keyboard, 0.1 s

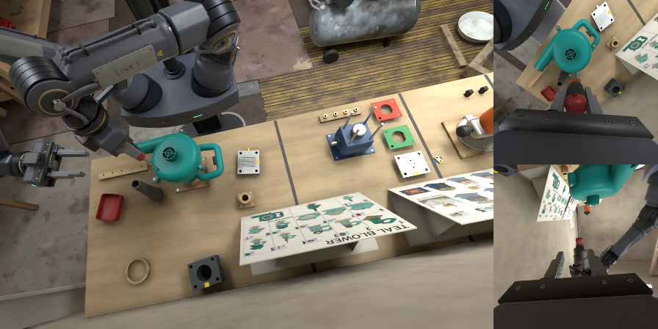R -489 552 222, 100 7 0, -1 1 100, 45. L -327 496 234, 1 100 0, 74 0 -67, 33. Base. Camera 888, -10 93 34, 99 10 0

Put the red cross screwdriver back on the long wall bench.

L> a8 f2 s2 e8 x10
